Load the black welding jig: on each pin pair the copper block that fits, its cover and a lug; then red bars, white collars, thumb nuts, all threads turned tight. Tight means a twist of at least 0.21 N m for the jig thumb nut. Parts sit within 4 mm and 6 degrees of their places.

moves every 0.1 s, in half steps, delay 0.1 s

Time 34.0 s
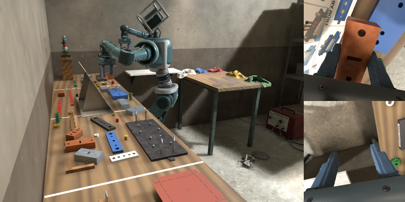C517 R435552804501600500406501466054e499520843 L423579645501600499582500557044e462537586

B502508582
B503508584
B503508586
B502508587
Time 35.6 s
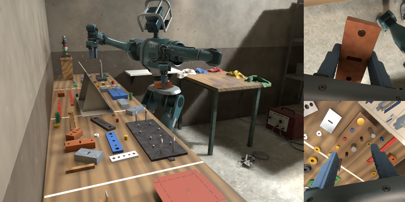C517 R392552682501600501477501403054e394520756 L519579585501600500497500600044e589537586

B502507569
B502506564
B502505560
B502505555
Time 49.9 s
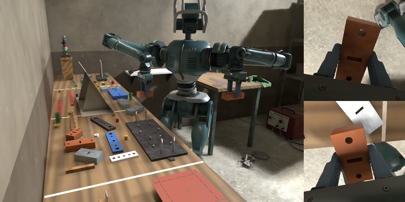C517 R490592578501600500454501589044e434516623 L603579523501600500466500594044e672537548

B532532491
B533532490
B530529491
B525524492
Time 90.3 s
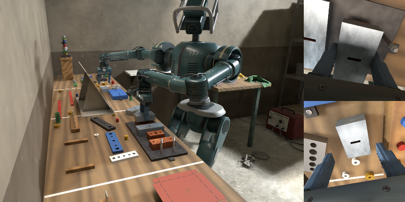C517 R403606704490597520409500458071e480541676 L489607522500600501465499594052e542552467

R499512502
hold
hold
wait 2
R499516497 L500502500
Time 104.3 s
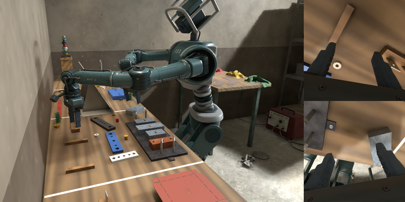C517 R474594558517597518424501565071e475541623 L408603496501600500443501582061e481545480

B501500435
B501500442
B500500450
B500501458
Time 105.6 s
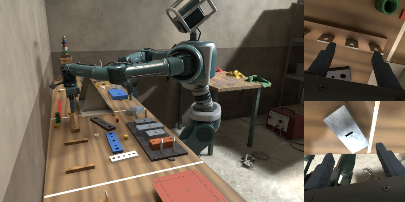C517 R473594580520597513442501582071e490541642 L394603536501600500465501594061e460545502

R505504496489476514500
R507508497486468517500
R508516495485468516500
R508534495485470516500
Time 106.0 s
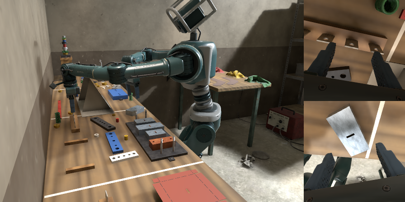C517 R473595580511599509431501573071e490541646 L394603536501600500465500594061e460545502

R509550496484474514500
R507560497490482508500
R503558499
R501538498
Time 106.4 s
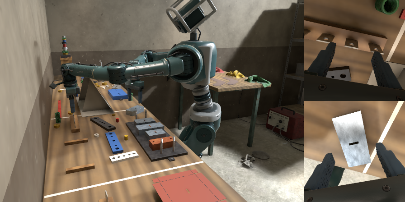C517 R475606579501600500419500559071e492547651 L394603537501600500465501594061e460545502

hold
R500500500
hold
L500500500500500500479
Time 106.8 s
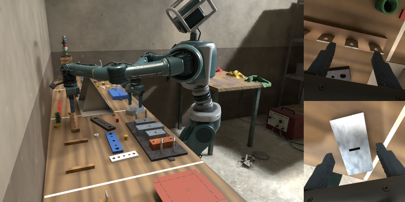C517 R475609579501600500419500559071e492548651 L394603536501600500465500594061e460545502

hold
hold
hold
R500504500 L501504498
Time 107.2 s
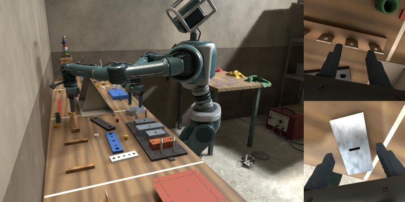C517 R475609579501600500419500559071e492548651 L394603536501600500465501594040e460545502

R500518500 L503518495
R500532500 L504532493
R500534500 L503538495
R502530501 L501532498
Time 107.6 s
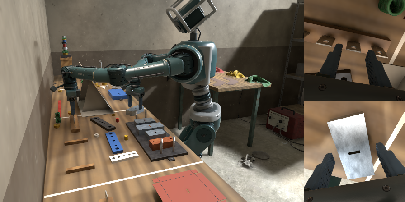C517 R475614579501600500419500559071e493551651 L395609535501600500465501594040e461548502

R502522501 L502524501
R500516500 L502516501
L500508500
R500504500
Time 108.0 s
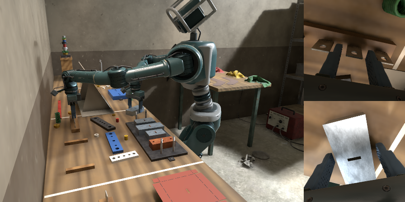C517 R475617579501600500419500559071e493553651 L395612535501600500465501594040e461550502

hold
hold
R500498500498500499460 L500500500498500499460
R500498500500500500460
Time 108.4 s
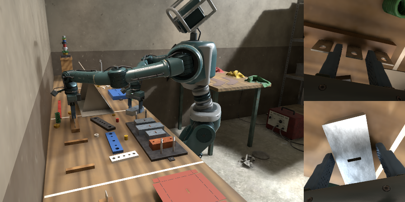C517 R475617579501600500419500559071e493553651 L395612535501600500465501594040e461550502

R500500500500500500460
R500500500500500500460
R500500500500500500490
R500500500500500500490
R500496500500500500490 L500498500
R500472500 L500488500
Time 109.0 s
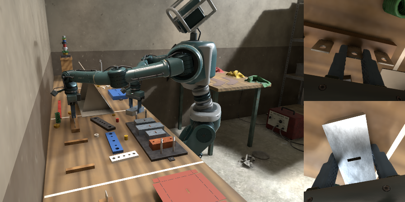C517 R475617579501600500419501559053e493553651 L395612535501600499465501594025e461550502

R497444501500498500500 L500474500
R496424502500490500500 L500462500
R495422504500482500500 L500458500
R494438506500472500500 L500458500
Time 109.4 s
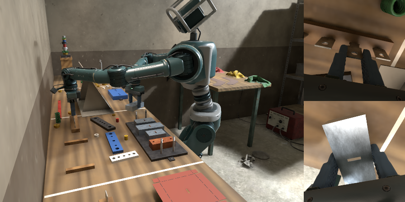C517 R475608579501600500417501556053e492548652 L395608535501600499465501594025e461548502

R493458507500464500500 L500456500
R492474509500462500500 L500460500
R491478511500462500500 L500466500
R491482511500460500500 L500476500
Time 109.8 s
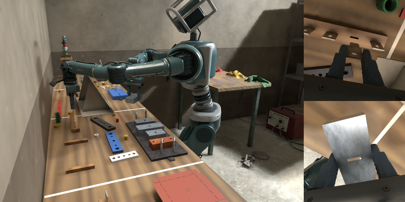C517 R474598581501600500407501536053e492542653 L395599536501600499465501594025e461544501

R492486509500460500500 L500484500
R492488509500460500500
R492488509500462500500
R491490511500462500500
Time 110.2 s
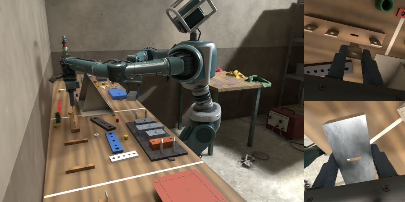C517 R472594583501600500400501504053e493540655 L394595536501600499465501594025e460543501

R492492509500460500500
R492492509500460500500
R492492509500460500500
R492494509500462500500
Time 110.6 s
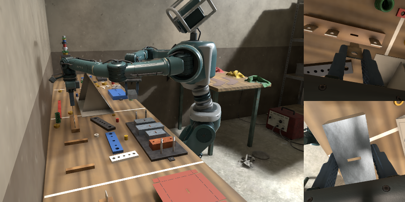C517 R470593585501600500402501479053e493539656 L394595536501600499465501594025e460543501

R492496509500462500500
R492496509500460500500
R492496509500460500500
R494498510500460500500
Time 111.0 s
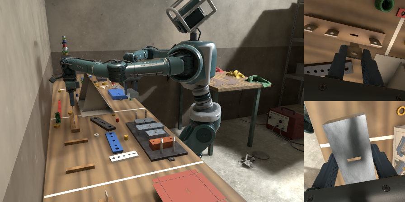C517 R468592587501600500414501449053e493538657 L394596536501600499465501594025e460543501

R494500510500460500500
R492504509500462500500
R492506509500464500500
R494504506502478501500
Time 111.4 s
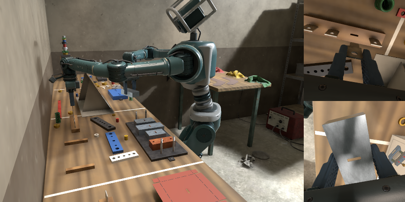C517 R467592589501600500431500427053e494539659 L394596536501600499465501594025e460543501

hold
hold
R501500498500500500500
hold
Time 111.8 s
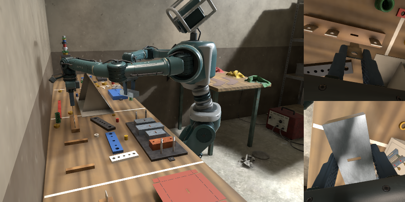C517 R466592589501600500436501423053e494538658 L394596536501600499465501594025e460543501

B500501505
B500503513
L501500498 B499505524
B499507533
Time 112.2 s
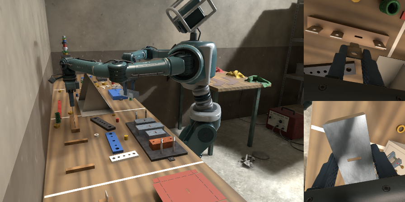C517 R466593586501600500438500421053e492539657 L395595531501600499463501593025e461543499

B499509543
R500498500 B499511551
B498513559
B498514565
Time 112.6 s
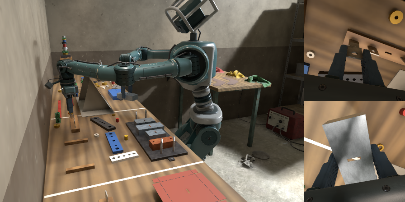C517 R464592567501600500451501413053e479538639 L403596501501600499449501586025e474543479

B498515571
B498516577
B497517581
B497517583
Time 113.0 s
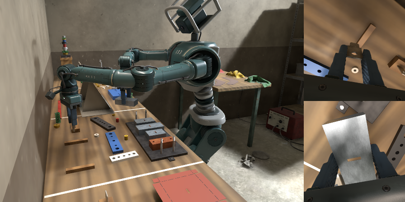C517 R467592538501600501471501404053e466538613 L422596461501600500432501573025e496543455

B497518584
B497518585
B497518584
B497517582
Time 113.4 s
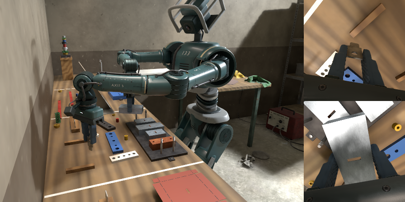C517 R478592509500600501495501400053e459538581 L452596423501600500416501554025e526543435

B497516579
B498515574
B498514568
B498513562
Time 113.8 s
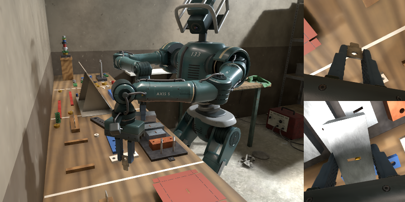C517 R491592487500600501515501401053e458538558 L483596398501600500407501537025e549543425

B498512555
B499510547
B499508538
B500506529
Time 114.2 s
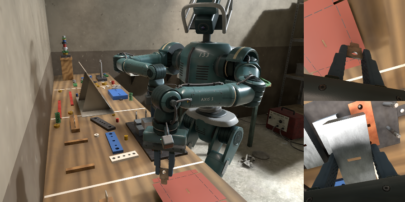C517 R504592473500600501530501405053e461538536 L510596384501600501402501522025e573543420

B500504519
hold
hold
R499500502
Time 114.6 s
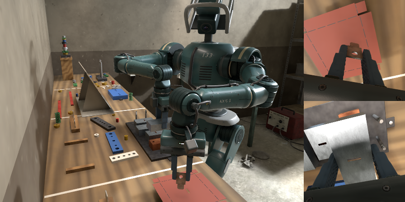C517 R509592469500600501534501406053e463538528 L519596380501600501402501518025e582543419

hold
hold
hold
hold
R506524499500498500500
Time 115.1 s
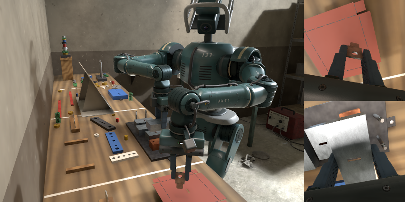C517 R508592469500600501534501406053e463538528 L518596380501600500402501518025e581543419

R509548496
R508560498500498500500
R504554500500498500500
R502536501
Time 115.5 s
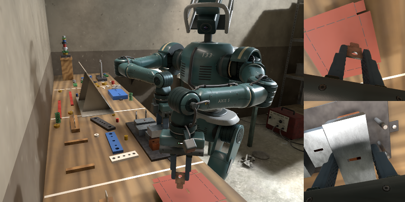C517 R510602469500600501535501406053e464544527 L518596380501600500402501518025e581543419

hold
hold
hold
R500502500
R498506499
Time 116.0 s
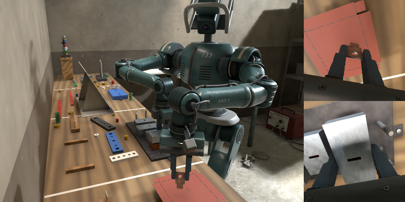C517 R510605469500600501536501407053e464545527 L518596380501600500402501518025e581543419

R498510499
R500514500
R502518501
R500522500
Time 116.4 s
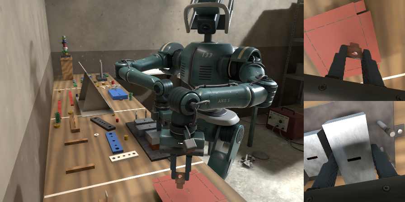C517 R510607468500600501536501407053e465546527 L518596380501600500402501518025e581543419

R500524500
R500524500
R500520500
R500514500
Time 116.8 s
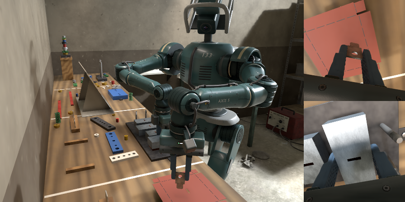C517 R510612468500600501535501407053e465549527 L518596380501600500402501518025e581543419

hold
hold
hold
R501502503500500500510
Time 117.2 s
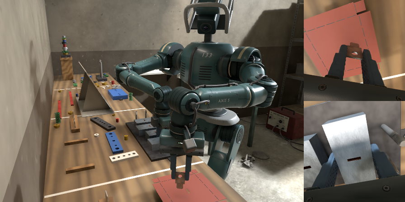C517 R510613468500600501536500407053e465549527 L518596380501600500402501518025e581543419

R501502503500500500508
R500502500
hold
R498484499
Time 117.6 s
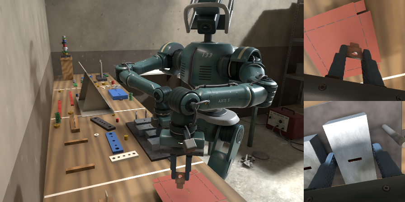C517 R510614469500600501535500407061e465549527 L518596380501600500402501518025e581543419

R496456500
R475444510
R440458531
R412476546
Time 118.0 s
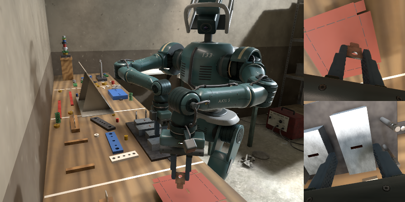C517 R507606470500600500536500407061e463546529 L518596380501600501402501518025e581543419

R397484553
R397488553
R397490553
R397492553
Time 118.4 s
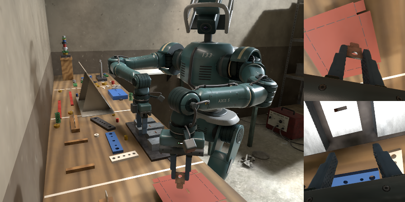C517 R486603481501600500536500407061e453543545 L518596380501600500402501518025e581543419

R396492555502500501500
R396494555
R397494553
R397496553
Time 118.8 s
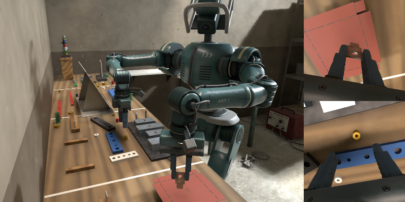C517 R465601492501600500536500407061e448541562 L518596380501600500402501518025e581543419

R396496555
R396496555502500501500
R396498555
R397498553
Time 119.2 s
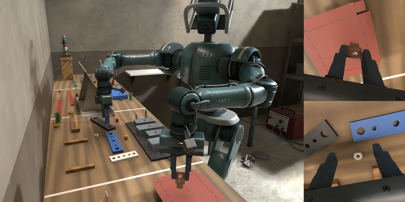C517 R443600502501600500536500407061e446541576 L518595380501600500402501518025e581543419

R399498554
R399498554502500501500
R399500554
R400502553
